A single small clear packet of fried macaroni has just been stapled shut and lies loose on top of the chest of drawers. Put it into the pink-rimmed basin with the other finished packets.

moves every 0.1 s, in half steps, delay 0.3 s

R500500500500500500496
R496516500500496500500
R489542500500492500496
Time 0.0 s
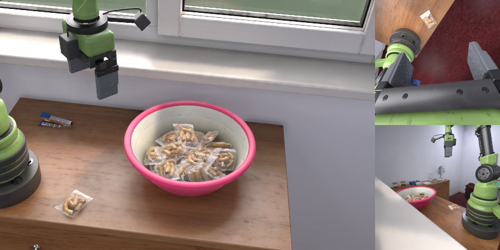C540 R461627430500600500561500421094

R481576502500488500500
R474604500500486500496
R470622500500486500500
R468628501500486500496
R468630501500486500500
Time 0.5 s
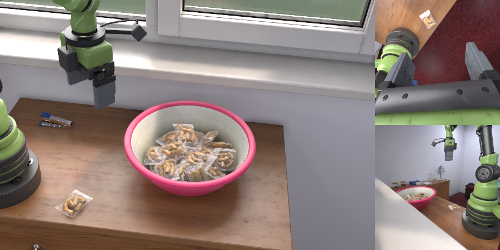C540 R459638430500600500566500425082

R468630501500484500496
R468630501500484500500
R468630501500484500500
R468628501499486498500
R468628501499486498500
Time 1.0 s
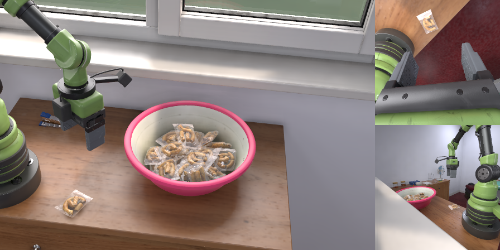C540 R453663430500600500573501432074

R470624500499484498500
R471616499500484500497
R474602500500484500500
R478586501500484500500
R485562500499488498500
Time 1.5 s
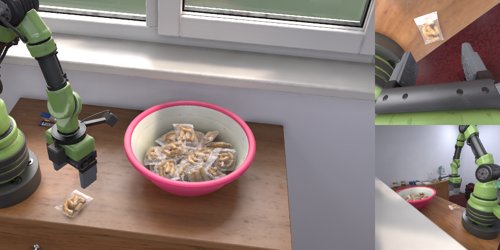C540 R446691430500600501580501440074

hold
hold
R500502500
hold
hold
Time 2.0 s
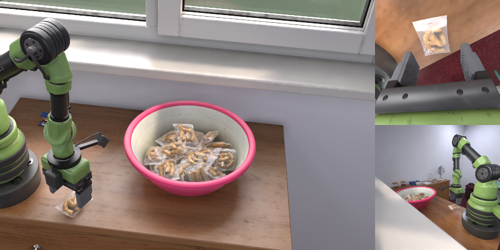C540 R442705430500600500585500447071

R502526510
R501548517
R501560517
R500554511
R500534504
hold
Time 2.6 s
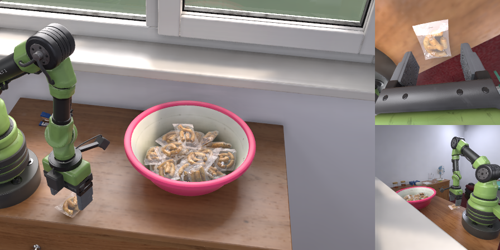C540 R442709431500600500585500447071

hold
R500502500500500500469
hold
R500500500
hold
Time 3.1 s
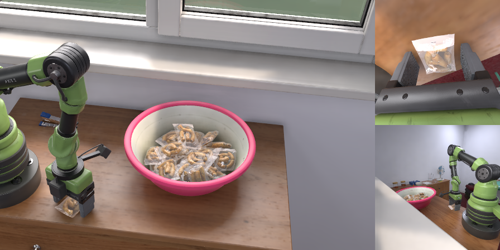C540 R442716432500600500585500447071

R500500500500500500497
hold
R500500500
hold
hold
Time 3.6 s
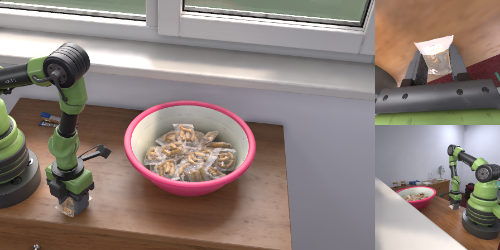C540 R442716432500600500585500447038

R505470502
R511438506500500500503
R522404510
R530388515500500500497
R542380521
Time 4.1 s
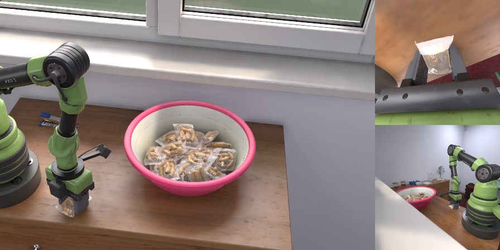C540 R442715433500600500585500447038

R545386524
R535418520
R520456511
hold
hold
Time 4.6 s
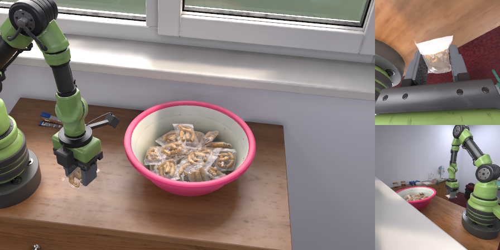C540 R449693436500600500585500447039

hold
hold
hold
hold
R523492512
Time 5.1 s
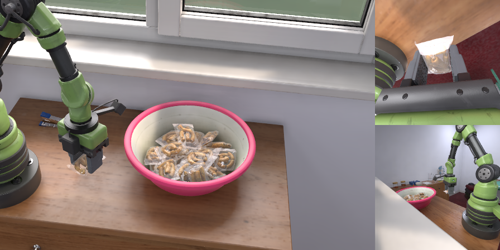C540 R452687437500600500585500447039

R545484524
R575478538
R592474548
R605476553
R611480557
R612486559
R612492559
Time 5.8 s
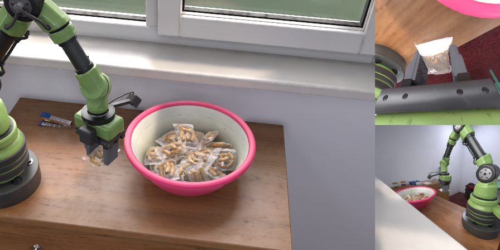C540 R464684443500600500585500447039

R612502559
R611512557
R606534555
R597552550
R578570541
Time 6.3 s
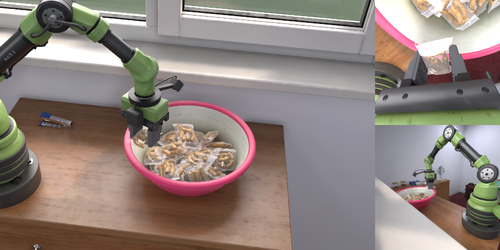C540 R488682456499600500585500447039

R560576529
R541570519
R526558511
R513538505
hold
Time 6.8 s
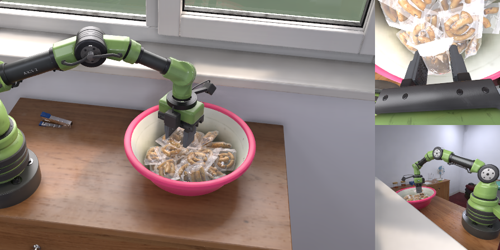C540 R505694464499600500585500447039

R503506501
hold
hold
hold
R500500500500500500519
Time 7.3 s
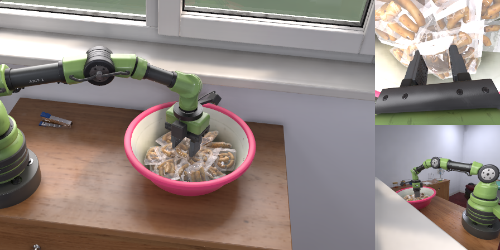C540 R508700466500600500585500447039

hold
hold
hold
R500486500
R500462500
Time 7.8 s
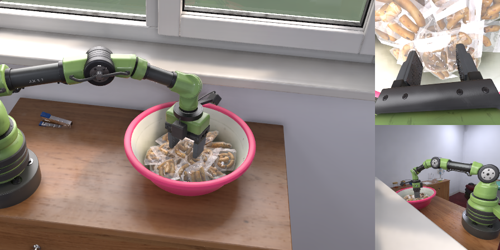C540 R508700466500600500585500447057

R496430500500500500518
R486400497
R474386496500500500527
R465388495
R467412494
